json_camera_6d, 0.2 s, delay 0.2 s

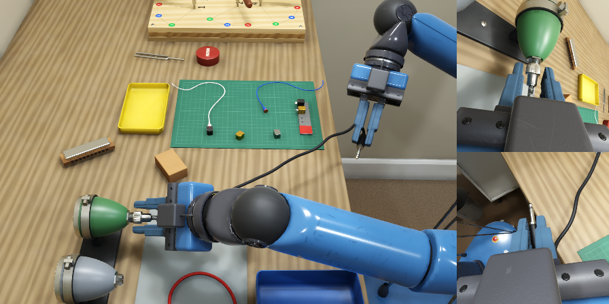R 237 -25 925, -28 96 -6, -93 -25 25, 11. L -128 101 808, -76 9 65, 2 -99 16, 27. Base. Camera 709, 0 -72 -70
{"right": {"position": [0.237, -0.025, 0.925], "rotation": [-0.228, -0.128, -0.965, -0.933, -0.254, 0.254], "gripper": 0.011}, "left": {"position": [-0.128, 0.101, 0.808], "rotation": [-0.652, -0.139, -0.746, 0.025, -0.986, 0.162], "gripper": 0.027}, "base": [0.000, 0.000, 0.000]}

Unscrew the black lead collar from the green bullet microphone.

{"right": {"position": [0.237, -0.026, 0.925], "rotation": [-0.229, -0.128, -0.965, -0.933, -0.254, 0.255], "gripper": 0.000}, "left": {"position": [-0.129, 0.102, 0.807], "rotation": [-0.639, -0.638, -0.430, 0.024, -0.575, 0.818], "gripper": 0.027}, "base": [0.000, 0.000, 0.000]}
